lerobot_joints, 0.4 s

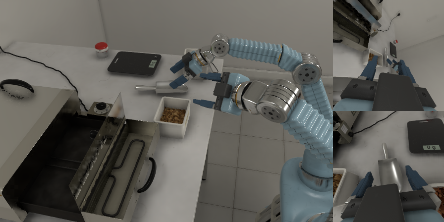R joints -35 24 -35 64 4 46 -14, 694 -193 932, 76 15 -63, 20 -98 1, 94. L joints -24 4 1 58 -1 58 30, 534 142 1148, 79 -50 -35, -13 -70 70, 60. Torso joints 252. Camera 450 804 1668, 20 -72 -67, -97 -23 -5
{"right_j1.pos": -35.1, "right_j2.pos": 24.4, "right_j3.pos": -35.4, "right_j4.pos": 63.8, "right_j5.pos": 4.5, "right_j6.pos": 46.3, "right_j7.pos": -14.1, "right_grip.pos": 100, "left_j1.pos": -24.1, "left_j2.pos": 4.3, "left_j3.pos": 0.9, "left_j4.pos": 57.7, "left_j5.pos": -1.5, "left_j6.pos": 57.9, "left_j7.pos": 30.3, "left_grip.pos": 64, "t1.pos": 252.3}

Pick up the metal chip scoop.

{"right_j1.pos": -32.7, "right_j2.pos": 26.8, "right_j3.pos": -34.2, "right_j4.pos": 63.8, "right_j5.pos": 6.1, "right_j6.pos": 43.8, "right_j7.pos": -15.2, "right_grip.pos": 100, "left_j1.pos": -24.1, "left_j2.pos": 4.3, "left_j3.pos": 0.9, "left_j4.pos": 57.7, "left_j5.pos": -1.5, "left_j6.pos": 57.9, "left_j7.pos": 30.3, "left_grip.pos": 64, "t1.pos": 252.3}
